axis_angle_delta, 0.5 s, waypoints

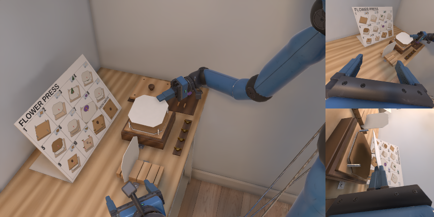R 565 -319 924, 64 75 -13, 0 17 99, 0. L 472 205 1073, 61 -61 -50, -71 -71 0, 94. Base. Camera 265 556 1757, 23 -68 -69, -95 -31 0

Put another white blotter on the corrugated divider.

right position: -0.1 0.0 -1.5; rotation: -0.63 0.59 -0.49 0.3; gripper: 0.0
left position: 0.0 0.1 0.0
base: 0.0 0.0 0.0
